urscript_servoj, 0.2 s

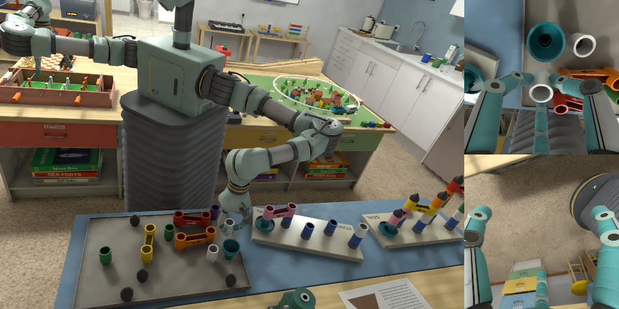R joints 96 25 74 116 36 124 -95, 164 -588 248, 0 0 -100, 0 100 0, 142, tips 0 -82 147, 71 41 147, -71 41 147. L joints 102 91 -116 127 -127 95 0, 302 443 94, 0 0 -100, 99 -14 0, 25, tips 0 20 146, 18 -10 146, -18 -11 146. Torso joints 329. Base. Camera 906 669 777, -76 -33 -55, -50 85 17
servoj([1.6701, 0.4316, 1.2968, 2.0160, 0.6341, 2.1631, -1.6587]) # right
rq_move(0) # right
set_thumb([0.000, -0.082, 0.147]) # right
set_index([0.071, 0.041, 0.147]) # right
set_middle([-0.071, 0.041, 0.147]) # right
servoj([1.7886, 1.5890, -2.0171, 2.2217, -2.2240, 1.6662, 0.0044]) # left
rq_move(210) # left
set_thumb([0.000, 0.020, 0.146]) # left
set_index([0.018, -0.010, 0.146]) # left
set_middle([-0.018, -0.011, 0.146]) # left
set_torso([0.329])
set_base([0.000, 0.000, 0.0000])

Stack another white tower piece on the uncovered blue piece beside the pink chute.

servoj([1.6741, 0.4321, 1.2939, 2.0157, 0.6308, 2.1628, -1.6594]) # right
servoj([1.9156, 1.7688, -1.8998, 2.2290, -2.2735, 1.9790, -0.3202]) # left
rq_move(237) # left
set_thumb([0.000, 0.000, 0.135]) # left
set_index([-0.007, 0.004, 0.129]) # left
set_middle([0.007, 0.004, 0.129]) # left
set_torso([0.328])
set_base([0.000, 0.000, 0.0002])
